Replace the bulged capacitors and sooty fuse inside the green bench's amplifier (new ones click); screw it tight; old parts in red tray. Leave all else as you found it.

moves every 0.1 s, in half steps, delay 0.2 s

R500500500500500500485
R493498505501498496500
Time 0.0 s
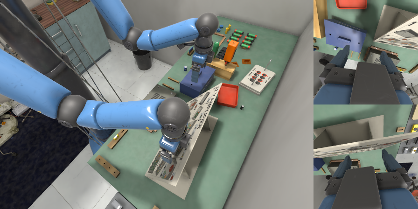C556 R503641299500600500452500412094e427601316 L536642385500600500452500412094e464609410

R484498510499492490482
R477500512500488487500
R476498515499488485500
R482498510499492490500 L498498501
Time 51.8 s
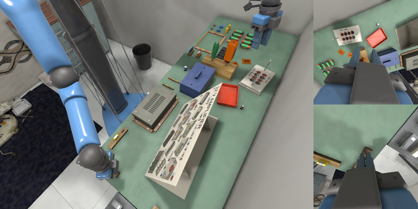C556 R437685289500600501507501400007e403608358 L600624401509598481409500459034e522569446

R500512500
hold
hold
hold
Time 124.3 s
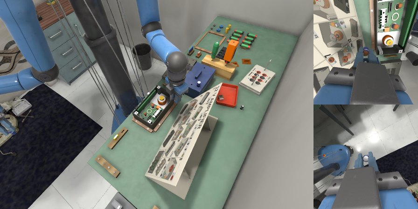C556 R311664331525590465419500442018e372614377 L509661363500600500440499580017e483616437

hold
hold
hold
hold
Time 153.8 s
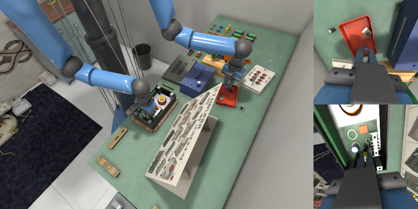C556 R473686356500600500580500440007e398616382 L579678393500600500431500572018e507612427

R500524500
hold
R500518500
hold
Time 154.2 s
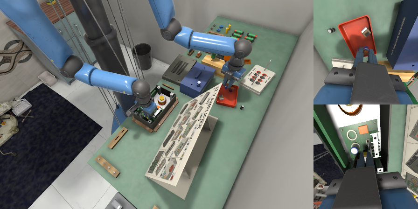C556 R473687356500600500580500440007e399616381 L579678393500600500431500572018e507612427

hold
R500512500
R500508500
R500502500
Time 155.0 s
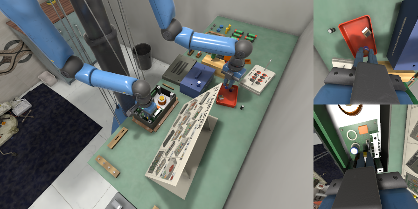C556 R473687356500600500580500440007e398616381 L579678393500600500431500572018e507613427

R500498500500500500505
hold
hold
hold
hold
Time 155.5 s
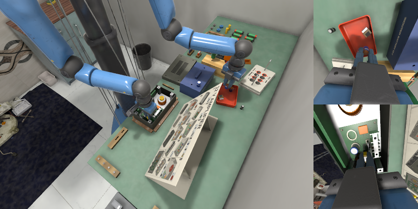C556 R473687356500600500580500440016e398616381 L579678393500600500431500572018e507612427

hold
hold
R500488500 L498514499
R500472500 L500528497
R500454500 L500538497
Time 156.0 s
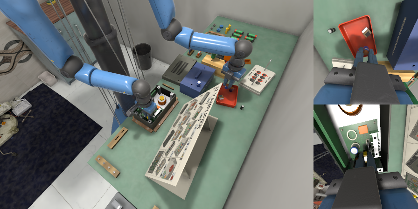C556 R473687356500600500580500440012e398616381 L579678393500600500431500572018e507612427

R498442499500500500518 L498540499
R494442485 L500534500
R490448466500502500540 L500524500500500500510
R481460441500506500540 L500512500500500500508
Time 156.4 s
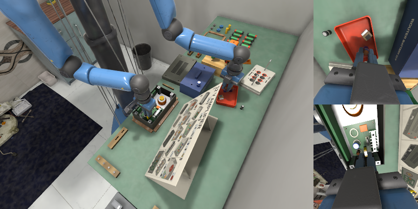C556 R473678356500600500580500440012e397616382 L579686393500600500431500572018e508612427

R475470420500510500540
R473476410500510500540
R471478409499510502540
R472478415499510502540
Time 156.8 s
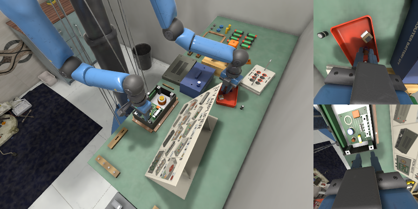C556 R469669344501600500578500437036e398616380 L579689393500600500431500572018e509612426

R474480422499508502528
R480486442499506502500
R490490466
R494494485
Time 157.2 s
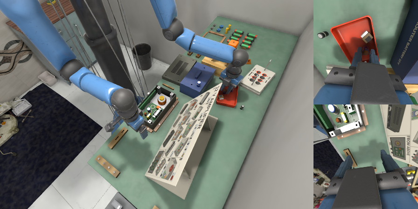C556 R463664325500600500573500432093e401615375 L579689393500600500431500572026e509612426

R498498496
hold
hold
L500486500
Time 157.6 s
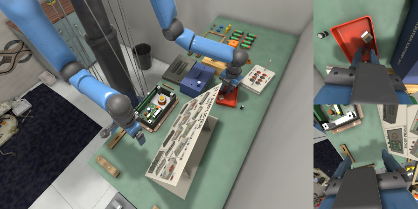C556 R461663320500600500572500431093e402615373 L579689393500600500431500572026e509612426

L500470500
L498452499
L493438496500500500504
L469434487
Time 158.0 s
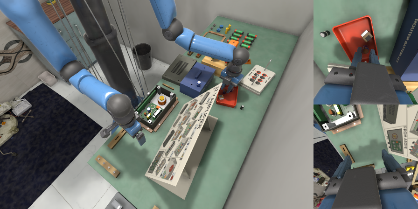C556 R461663320500600500572500431093e402615373 L579686393500600500431500572026e508612427

L446438481502498501508
L431438490502496501500
L424438505500494500500
L418446515499490502500
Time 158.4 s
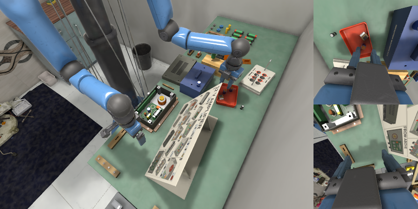C556 R462663320500600500572500431093e402615373 L573672390500600501430500572034e502614428

L411458520500488503500
L410480514502486501500
L415500505500484500500
L436510499499488502500
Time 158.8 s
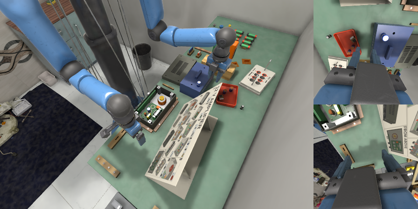C556 R461663320500600500572500431093e402615373 L555660392500600501425500567034e489616435

L461512497499492502500
L483508496
hold
hold
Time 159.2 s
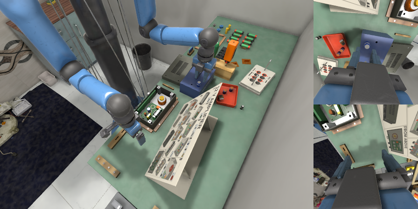C556 R461663320500600500572500431093e402615373 L541661393500600500420500559034e479616441

hold
hold
hold
hold
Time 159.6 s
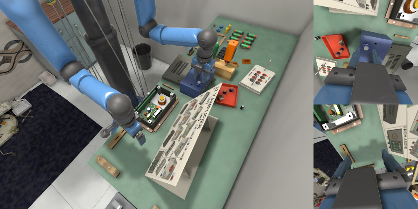C556 R461663320500600500572500431093e402615373 L541662393500600500419500559034e479616442

L498512499
L497524500
L496530502
L499530502
L500528500
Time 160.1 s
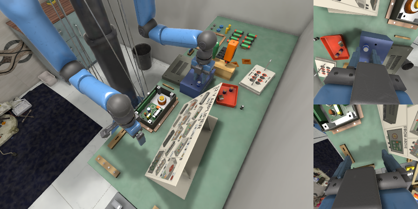C556 R461663320500600500572500431093e402615373 L540664393500600500419500559034e479616442

L500522500
L500512500
hold
hold
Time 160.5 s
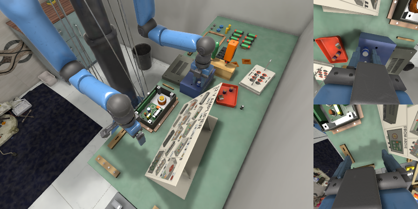C556 R461663320500600500572500431093e402615373 L540671393500600500419500559034e478616443

L500500500500500500466
hold
hold
L500498500
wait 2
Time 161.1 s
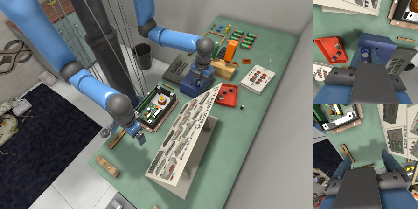C556 R461663320500600500572500431093e402615373 L540671393500600500419500559021e478616443

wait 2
L500488500
L500472500
L498454499
L494444498
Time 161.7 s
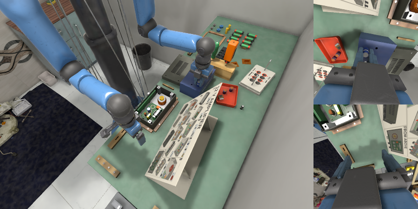C556 R461663320500600500572500431093e402615373 L540670393500600500419500559018e478616443

L472458493
L446482484
L422502475500500500500
L408512471
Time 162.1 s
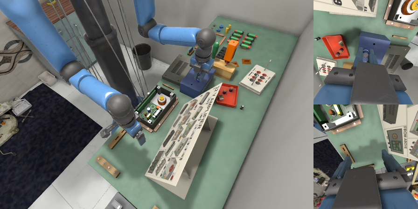C556 R462663320500600500572500431093e402615373 L538660392500600500419500559018e478616443

L400516470
L402518468
L402520468
L402522468
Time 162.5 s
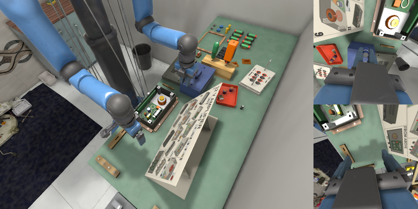C556 R461663320500600500572500431093e402615373 L519662386501600501419500559018e475615451

L402524468
L405526468
L408524471
L415522471
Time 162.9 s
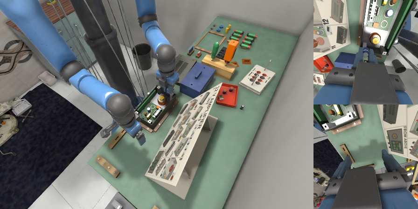C556 R461663320500600500572500431093e402615373 L497667379501600500419501559018e479615456

L437518479
L460512485
L481504492
L494502498
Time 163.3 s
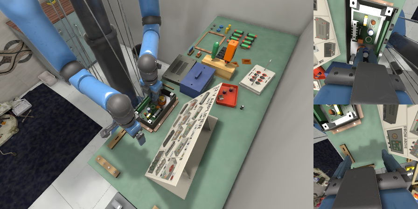C556 R461663320500600500572500431093e402615373 L480671373501600500419500559018e484615453

hold
hold
hold
hold
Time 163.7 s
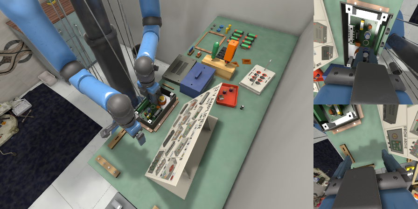C556 R461663320500600500572500431093e402615373 L478672372500600500419500559018e484615452

hold
L499510502
L500524503
L500536503
L502542501
L500540500
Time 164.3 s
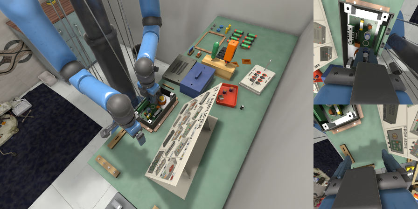C556 R461663320500600500572500431093e402615373 L477675373500600500419500559018e484615452

L500534500
L500526500
L500520500
L500518500
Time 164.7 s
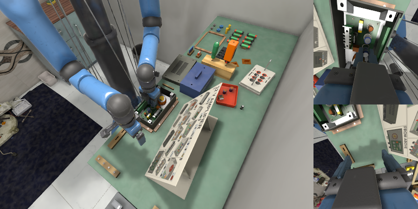C556 R461663320500600500572500431093e402615373 L478683373500600500419500559018e484615452

L500516500
L499514502
L499514502
L500514503
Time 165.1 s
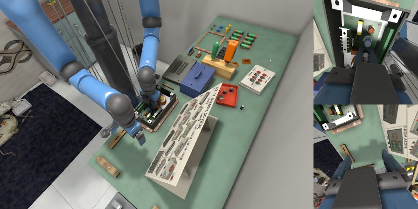C556 R461663320500600500572500431093e402615373 L478687373500600500419500559018e484615451

hold
hold
L500510503
L500506503
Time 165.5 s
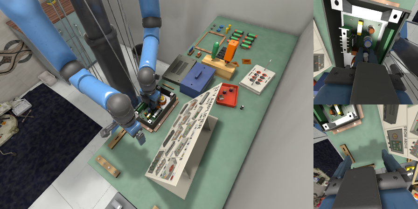C556 R461663321500600500572500431093e402615373 L477687373500600500419500559018e484615451

L500502503
L500498503
L500496503
hold
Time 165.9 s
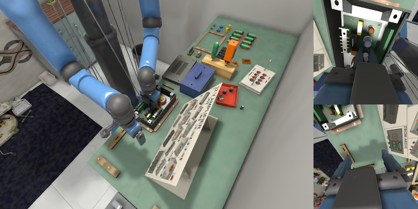C556 R461663320500600500572500431093e402615373 L477687373500600500419500559018e484616451

hold
L500496503500500500510
L500496503500500500505
hold
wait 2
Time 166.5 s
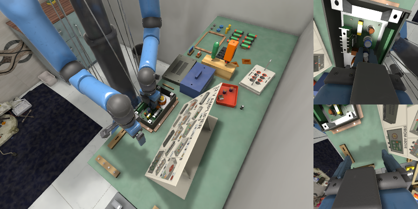C556 R461663320500600500572500431093e402615373 L478687373500600500419500559018e484616451

hold
L501500498
hold
hold
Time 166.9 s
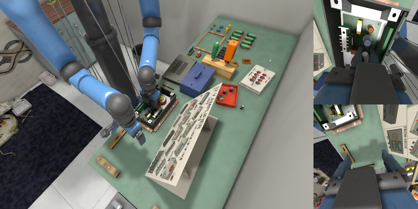C556 R461663321500600500572500431093e402615373 L478687373500600500419500559023e484615452

hold
L499488502
L499472502
L500456500
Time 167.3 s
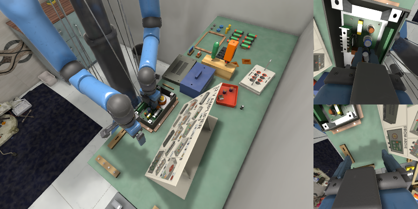C556 R461663320500600500572500431093e402615373 L478687373500600500419500559023e484615451

L498444499500500500497
L490444490
L482456478500500500496
L467482458
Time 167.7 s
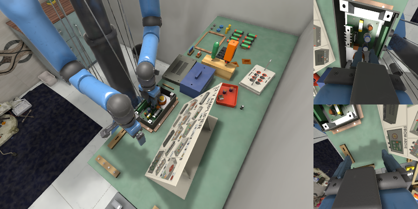C556 R461663320500600500572500431093e402615373 L477678373500600500419500559023e484615452

L458506444
L464514452
L476510470
L489504485
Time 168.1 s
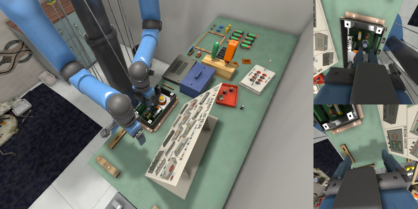C556 R461663321500600500572500431093e402615373 L471673365500600500419500559019e484616443

hold
hold
hold
hold
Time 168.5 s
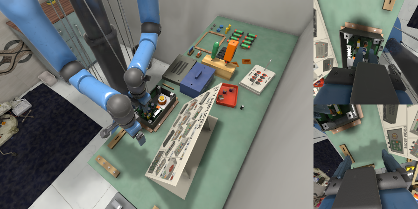C556 R461663320500600500572500431093e402615373 L468675360500600500419500559019e483616439

L498500499
hold
hold
hold
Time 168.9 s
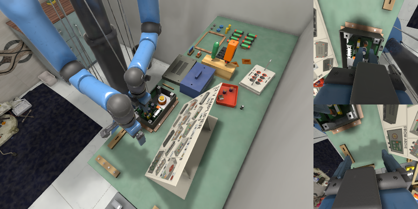C556 R461663320500600500572500431093e402615373 L468675360500600500419500559019e483616439

L500510500
L500524500
L500534500
L501538498
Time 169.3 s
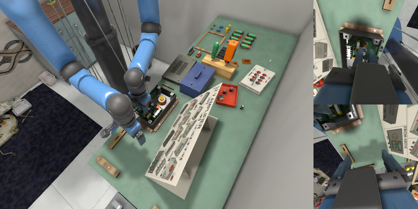C556 R461663321500600500572500431093e402615373 L468676360500600500419500559019e483616439

L501534498
L500530500
L499524502
L499520502
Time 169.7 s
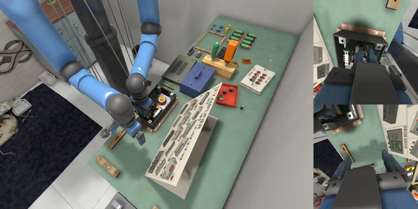C556 R461663320500600500572500431093e402615373 L468684360500600500419500559019e483616438

L500512500
hold
hold
L502498501500500500481
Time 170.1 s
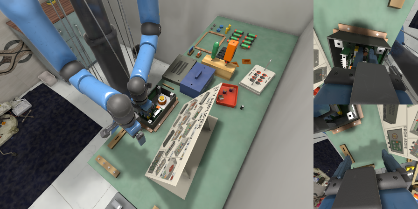C556 R461663320500600500572500431093e402615373 L468688360500600500419500559019e483616438

hold
L499500502
hold
hold
L499498502
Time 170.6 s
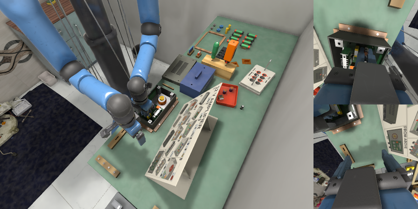C556 R461663320500600500572500431093e402615373 L468688360500600500419500559012e483616438

L499494502
L499492502
L500490500
hold
hold
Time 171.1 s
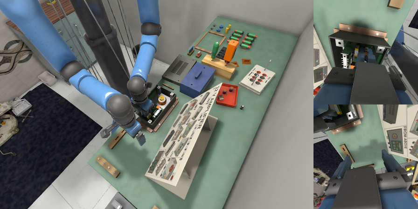C556 R461663320500600500572500431093e402615373 L468687360500600500419500559011e483616438

hold
hold
L500484500
L499468502
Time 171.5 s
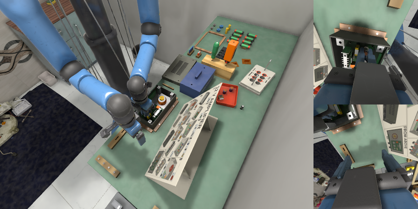C556 R461663320500600500572500431093e402615373 L468686360500600500419500559011e483616438

L499450502
L502436501
L510432503500496500500
L522436508500492500500
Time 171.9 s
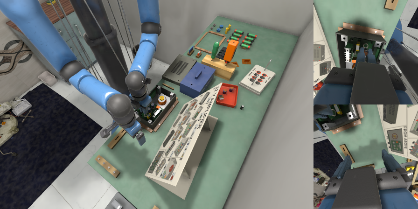C556 R461663320500600500572500431093e402615373 L468678360500600499419500559011e483616439

L551452516497484500500
L581468525497476500500
L595478532496472499500
L603484533496472499500
